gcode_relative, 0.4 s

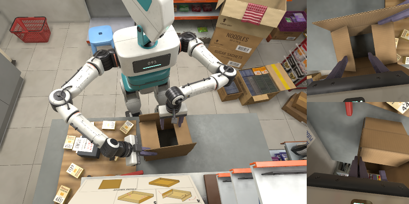R 558 -113 211, 13 69 -71, -99 15 -4, 3. L 451 14 228, 15 -1 -99, -16 -99 -2, 81. Base. Camera 733 -179 1124, -44 14 -89, 29 96 1

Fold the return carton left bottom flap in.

T1 G91 G1 X-4.3 Y0.3 Z-0.6 A-3.1 B-16.7 C-0.1 S0.2
T2 G91 G1 X-1.2 Y-1.8 Z10.6 A0.0 B0.0 C0.0 S80.5
